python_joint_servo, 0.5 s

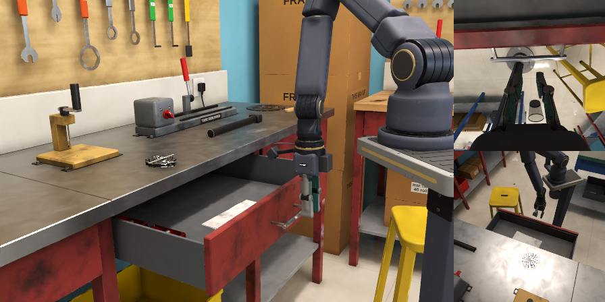R joints -8 51 27 144 68 -23 -85, 291 122 72, -3 -3 -100, 71 -71 0, 27. Camera -540 479 438, 95 -19 -25, -20 -98 -3
arm.servo_j([-0.140, 0.888, 0.463, 2.510, 1.181, -0.398, -1.476])
arm.gripper.move(0.027)

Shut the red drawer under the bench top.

arm.servo_j([-0.085, 1.072, 0.512, 2.417, 0.898, -0.540, -1.289])
